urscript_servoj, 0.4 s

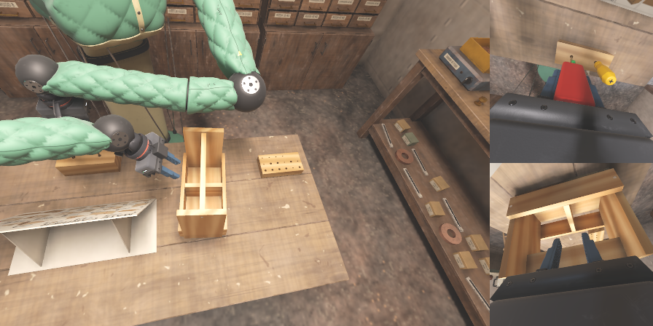R joints 87 48 -120 129 -141 38 -135, 586 -77 214, 30 49 -81, -85 52 0, 40. L joints 64 -2 -99 120 -117 97 97, 319 -256 222, 0 0 -100, -43 -90 0, 42. Torso joints 888. Base. Camera 950 -182 868, -35 39 -85, 58 80 13
servoj([1.5186, 0.8435, -2.1005, 2.2595, -2.4577, 0.6637, -2.3520]) # right
rq_move(163) # right
servoj([1.1100, -0.0384, -1.7267, 2.0942, -2.0425, 1.6889, 1.6955]) # left
rq_move(158) # left
set_torso([0.888])
set_base([0.000, 0.000, 0.0000])

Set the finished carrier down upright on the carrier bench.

servoj([1.1022, -0.0380, -1.7388, 2.0845, -2.0554, 1.6791, 1.6907]) # left
rq_move(181) # left
set_base([0.000, 0.000, 0.0001])
